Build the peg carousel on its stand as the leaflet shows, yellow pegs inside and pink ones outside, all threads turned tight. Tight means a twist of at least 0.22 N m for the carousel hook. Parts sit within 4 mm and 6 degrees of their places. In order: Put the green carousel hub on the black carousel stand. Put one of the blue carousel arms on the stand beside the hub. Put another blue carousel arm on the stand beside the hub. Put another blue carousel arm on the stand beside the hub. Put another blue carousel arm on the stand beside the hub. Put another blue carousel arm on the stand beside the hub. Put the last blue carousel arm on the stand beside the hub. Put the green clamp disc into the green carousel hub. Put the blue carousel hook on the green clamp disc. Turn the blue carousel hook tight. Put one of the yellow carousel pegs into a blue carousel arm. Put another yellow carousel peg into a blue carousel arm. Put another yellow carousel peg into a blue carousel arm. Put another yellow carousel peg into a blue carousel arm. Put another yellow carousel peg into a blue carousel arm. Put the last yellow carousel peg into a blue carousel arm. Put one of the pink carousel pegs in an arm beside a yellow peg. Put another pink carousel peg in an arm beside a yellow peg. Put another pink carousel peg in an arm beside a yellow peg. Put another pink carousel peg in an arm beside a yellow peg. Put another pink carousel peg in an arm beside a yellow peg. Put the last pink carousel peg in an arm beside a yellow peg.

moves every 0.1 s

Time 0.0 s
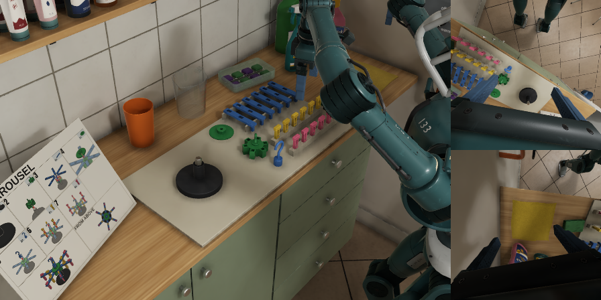C539 R645708691500600501461500408110e631663618 L550681534500600500461500408110e556640461

R500500500500500500460
R500501496500500500460 L500505496501499497500
R500503490500500500460 L501512489502497493500
R499503486500500500460 L501522479503495488500
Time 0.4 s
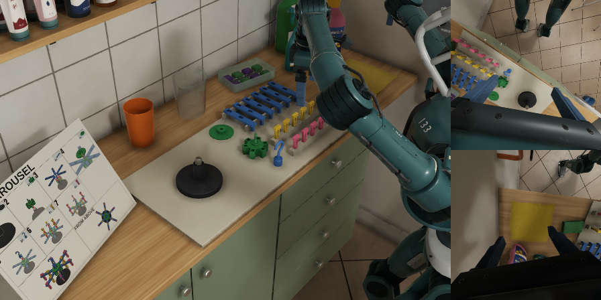C539 R645709689500600501461500408083e628662617 L550685531507600503464505407110e554642457

R499503485500500500460 L501531471504493484500
R500503485500500500460 L502535466506491481500
R500503486500500500460 L502537465507490479500e482532448
R500503485500500499465 L502537465507489479500e488534448
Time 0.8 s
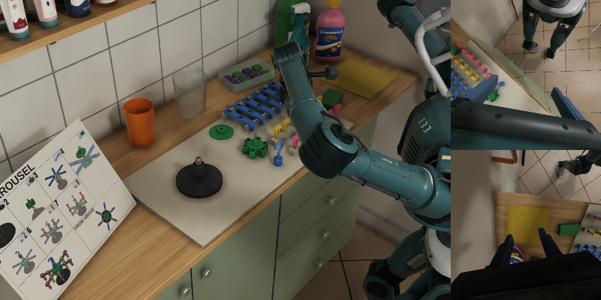C539 R645710682499600501461501408047e621660612 L550701516534593515482522404110e545654437

R500504485 L501537465507487479500e493538448
R500504486 L500537465507487480500e499540448
R500503486 L500536466507487481500e505540450
R500503486 L500535467508486481500e512538451
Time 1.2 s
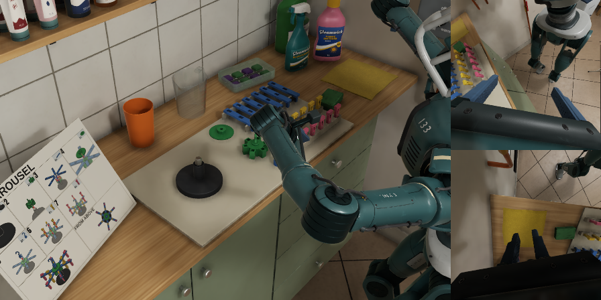C539 R645712676500600501461501408026e616658608 L551717501556576534510535407110e544672414

R500504486 L499534468508485482500
R500503490 L499528474506488485500
R500501496 L499520481504491490500
L500511490502495495500
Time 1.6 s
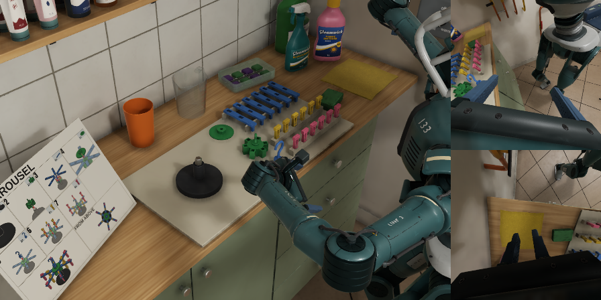C539 R645713672500600501461501408026e613658605 L550728490562560551533539414110e551685398

L500504496500498498500
hold
hold
hold
B502502501
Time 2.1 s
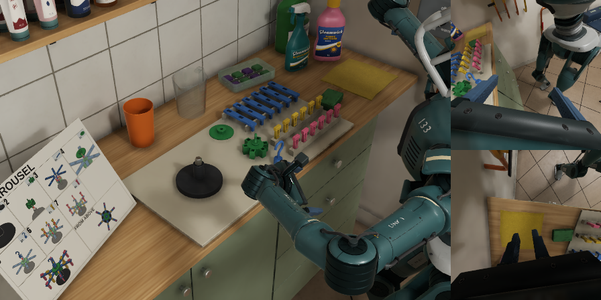C539 R645713672500600501461501408026e613658605 L550729490562559551535538414110e552685397

B506506503
B512511506
B518517509
R498499500500500500500 L499500500 B523523511
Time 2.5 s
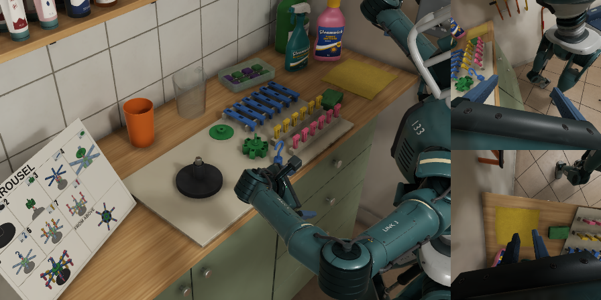C539 R636713670500600501463501407026e604658602 L544729486561560552536538415110e548685393

B527528514
R499500499 B530531516
B533532517
B535534518
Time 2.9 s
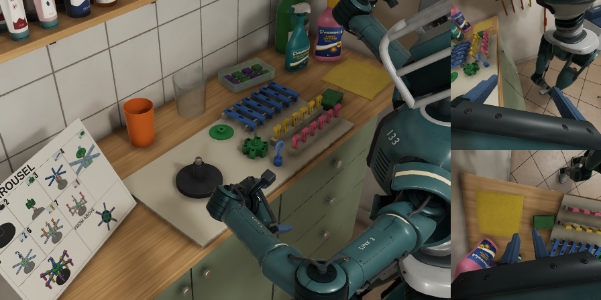C539 R610713662500600501467501405026e582658593 L527729474558560555540538417110e535685381

L499501500 B535535518
B534535517
B533533517
B530530516
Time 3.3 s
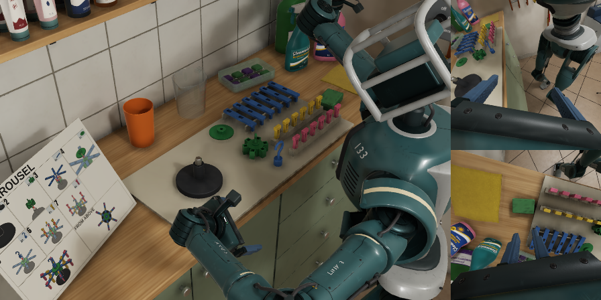C539 R580713651500600501473501404026e556658581 L508729459555560558545538419110e521685367

B527527514
B524524512
B519518509
B513513507
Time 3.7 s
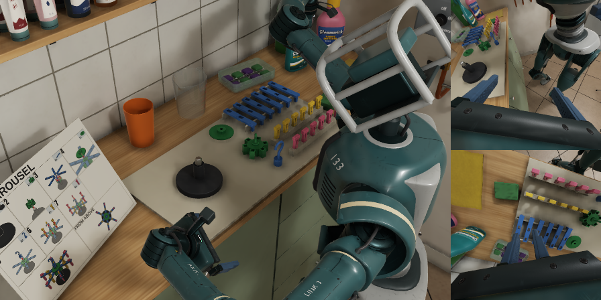C539 R560713643500600501476501403026e539658571 L495729448553559560548538421110e512685357

B507507504
hold
hold
hold
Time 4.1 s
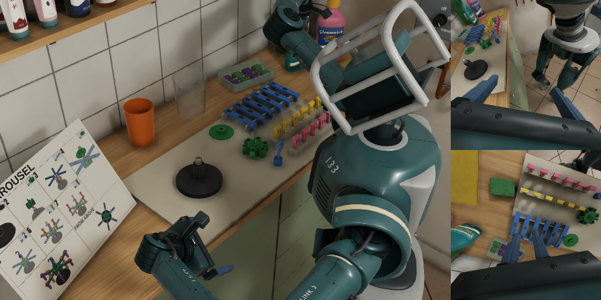C539 R557713642500600501477501403026e536658570 L493729446553560561548538421110e511685355

hold
hold
hold
R503499498499499498500
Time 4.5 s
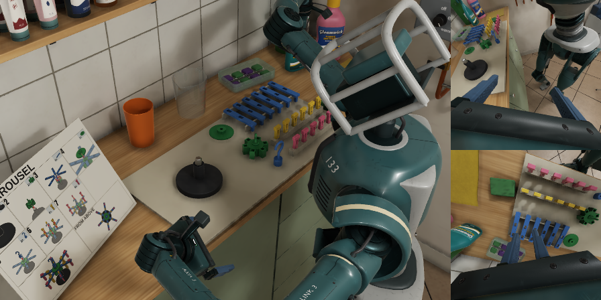C539 R557713642500600501477501403026e536658570 L493729446553560561548538421110e511685355

R508497494497498494500
R513494490495497490500e499499498
R519490487493496485500e499497496
R524484484492495482500e498497495
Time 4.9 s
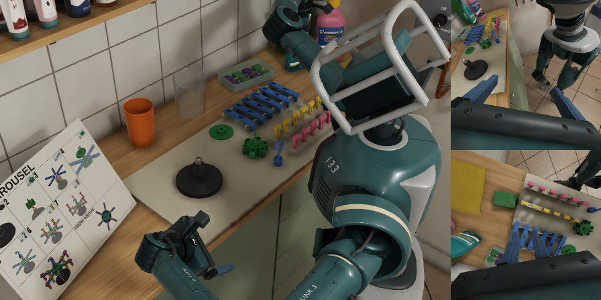C539 R563711638515599494481497402026e536657569 L493729446553560561548538421110e511685355

R528478482491495479500e497498495
R530472481490496476500e496499495
R530465482489497474500e496500495
R527459483490498473500e496500495
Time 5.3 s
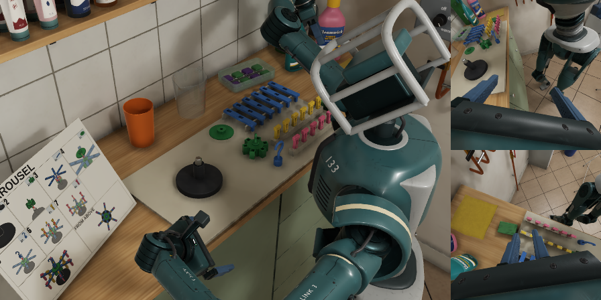C539 R576698629549585482485488402026e534656566 L493729446553560561548538421110e511685355

R524456483491499473500e496499494
R519455484492500475500e497499494
R514456486493501477500e497500496
R510461489494501480500e497501497
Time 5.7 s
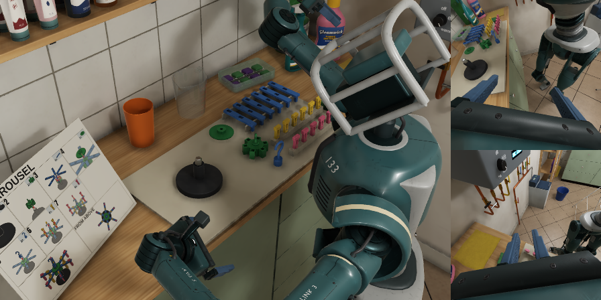C539 R585678622577558474479483404026e533656564 L493729446553560561548538421110e511685355

R506469492496501485500e498500497
R503478494497501489500e499500498
R501487496498501494500
hold
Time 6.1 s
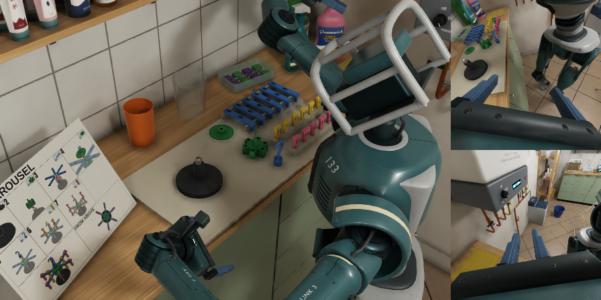C539 R586668619585543470475483405026e532656563 L493729446553560561548538421110e511685355

R500500500500500499500
hold
R500500500
hold
R501500500
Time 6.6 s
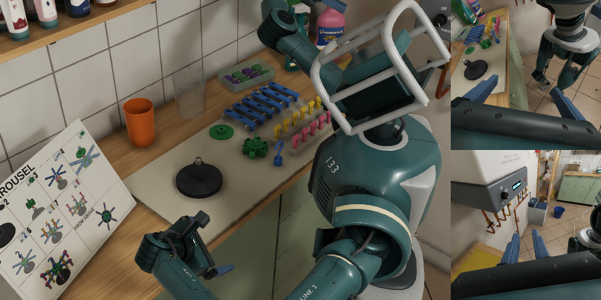C539 R586668619585542470475483405026e532656563 L493729446553560561548538421110e511685355

R502500500499500499500
R504500500498501498500
R505501501497501498500
R507501501497501497500e498510506
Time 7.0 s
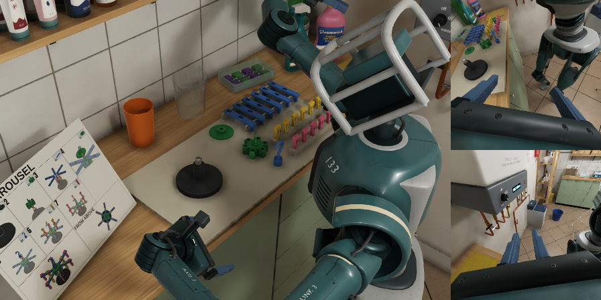C539 R588668620586539468474480406026e532657564 L493729446553560561548538421110e511685355

R509500500496501496500e496514507
R510499500495501495500e497515508
R511498500494502494500e498516509
R512498499493503493500e499518511
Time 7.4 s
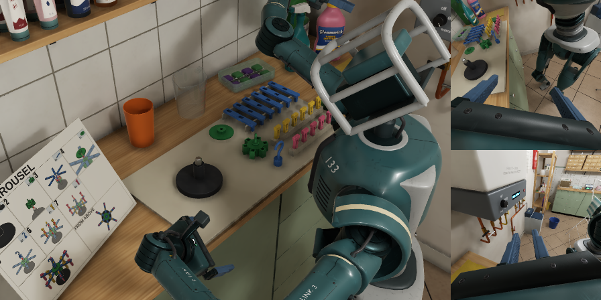C539 R593668620588529462469475408026e531664568 L493729446553560561548538421110e511685355

R514496498492503492500e499520511
R514494498491503492500e500523513
R515492497491504491500e501525513
R514490496491505490500e502527513
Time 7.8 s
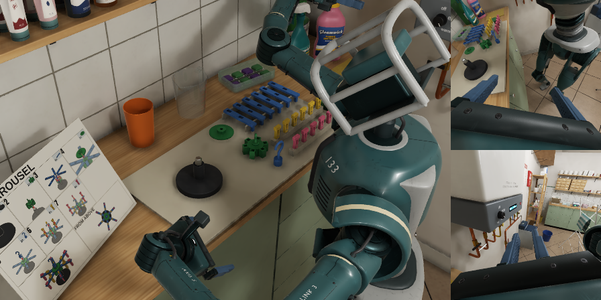C539 R600665618588511455460468414026e531674573 L493729446553560561548538421110e511685355

R513487495490506490500e504528513
R511484494490506490500e506529514
R509481493490507489500e508531514
R506478491489508488500e510534514
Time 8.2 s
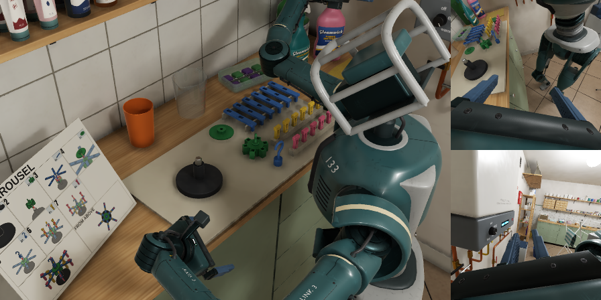C539 R604657615583489445446463425026e534687579 L493729446553560561548538421110e511685355

R502476490489509487500e514533514
R497473490490511487500e517533514
R492471488490512487500e519532513
R486470487490512486500e522533513
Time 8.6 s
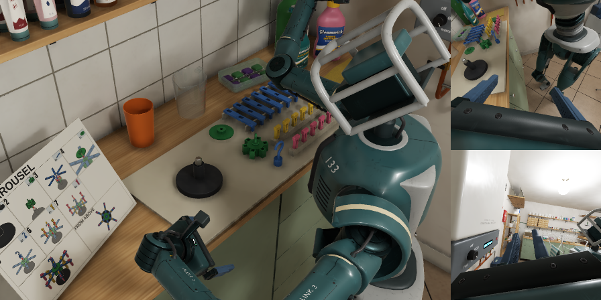C539 R602645610568464436427465442026e541701585 L493729446553560561548538421110e511685355

R479470487491513486500e525531512
R471471487492515486500e528527512
R464474486494516485500e531526511
R456478486495516484500e533524510
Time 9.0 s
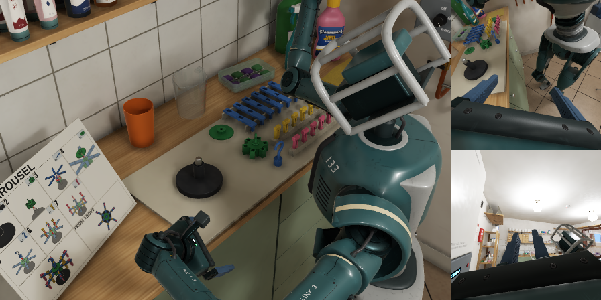C539 R588633604542444429409478464026e553714590 L493729446553560561548538421110e511685355

R449483485496516484500e534521509
R443489485498517485500e536517508
R436497485500518484500e538513508
R433507486502517484500e538509507
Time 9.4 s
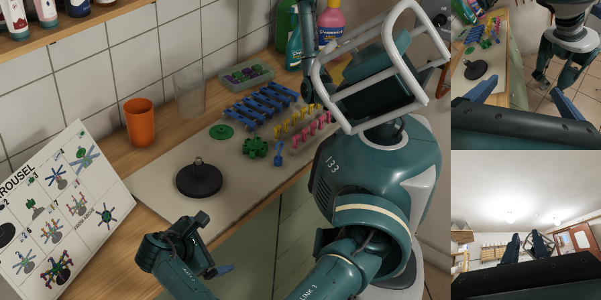C539 R562629598508436423401500489026e568722594 L493729446553560561548538421110e511685355

R429517486503517483500e538506506
R428528486505516483500e538501506
R431539486508515484500e536496505
R433551486510514483500e534492505
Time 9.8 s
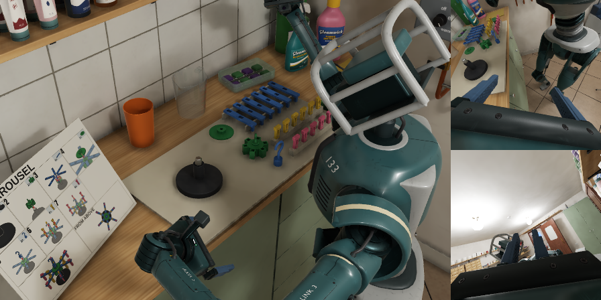C539 R530644591474446420404525514026e584722596 L493729446553560561548538421110e511685355

R433565481513512481500e531488505
R436571468520510480500e519485505
R445565459527507482500e503484505
R456560458530504484500e495484505
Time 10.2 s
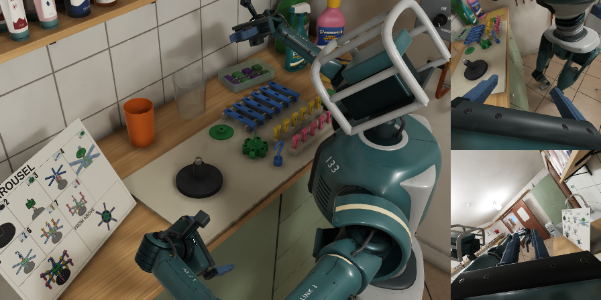C539 R506670578454478414415541534026e592717598 L493729446553560561548538421110e511685355

R469553464528502485500e493484505
R483545469524499485500e494485504
R493538472521496484500e492484504
R499534476519495484500e492483504
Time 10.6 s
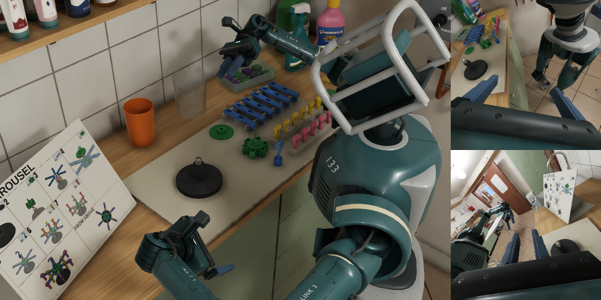C539 R497693562459526413425544549026e589710600 L493729446553560561548538421110e511685355

R502533482518497485500e494485503
R505533488518498485500e495487502
R507533493518499486500e497486502
R508531497518501487500e499486502
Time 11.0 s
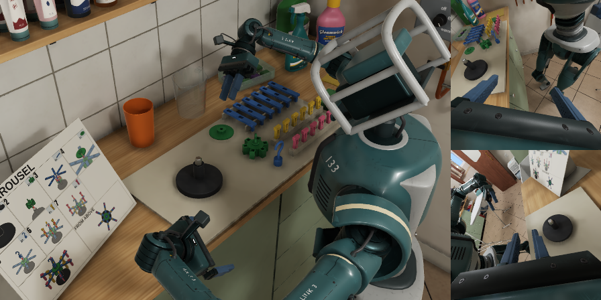C539 R499708557470557424433544560026e587704601 L493729446553560561548538421110e511685355

R509529501517502488500e501486502
R511528505517502488500e499489501
R511525508516502489500e500490501
R511524510515503490500e501490501
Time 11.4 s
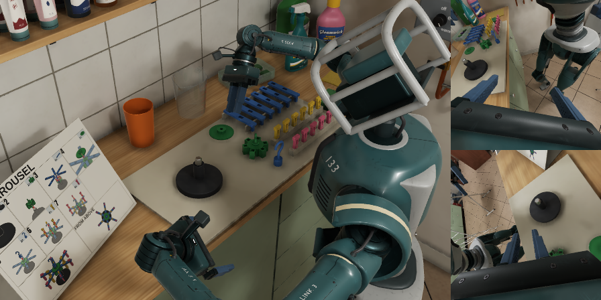C539 R504720559480579442443538573026e587699602 L493729446553560561548538421110e511685355

R512522512515504491500e502490501
R512519513514504492500e504492501
R513518514514504492500e504493501
R512516513513505493500e503494501
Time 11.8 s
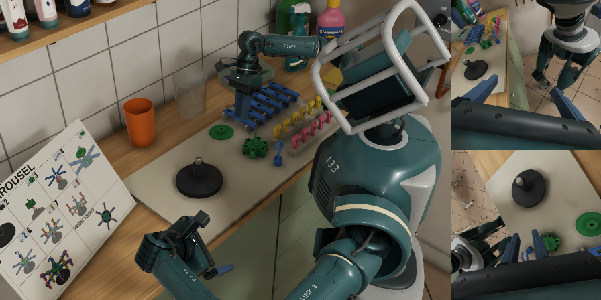C539 R509729565488592462452528583026e588695602 L493729446553560561548538421110e511685355

R512514514512505494500e504494501
R511512514511504494500e504494500 Le500499501
R511511513510504495500e503496499
R510510512509504496500e504497499
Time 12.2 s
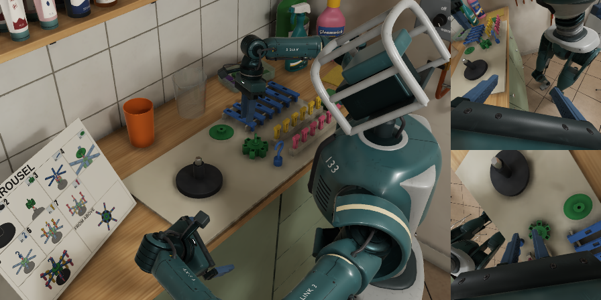C539 R514734571493598479460517590026e590693602 L493729446553560561548538421110e511685355

R510509512509504496500e504496500 Le500498501
R509507511508504496500e503496500 Le500503500
R508506510507503497500e503498499
R507505508506503498500e503498499
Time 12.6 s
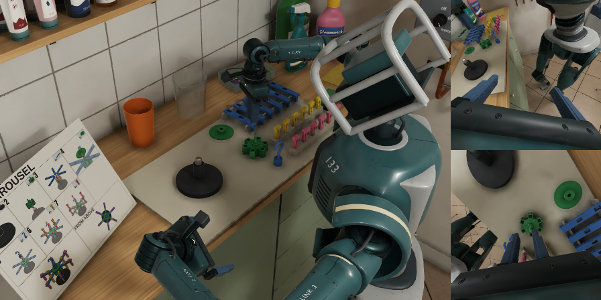C539 R518737576497600491466508594026e592691602 L493729446553560561548538421110e511685355

R507505507505503498500e503499499
R506504507505502498500e502499500
R505503506504502498500e502499499
R504503504503502499500
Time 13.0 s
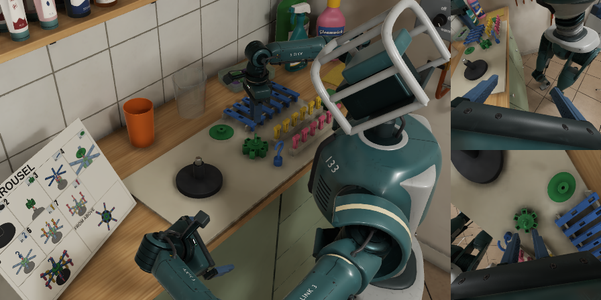C539 R521739579499600498469502595026e593691602 L493729446553560561548538421110e511685355

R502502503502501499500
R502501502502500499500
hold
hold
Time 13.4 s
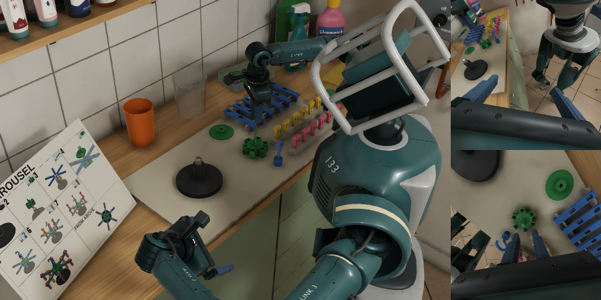C539 R521739580500600500470500595026e593691602 L493729446553560561548538421110e511685355

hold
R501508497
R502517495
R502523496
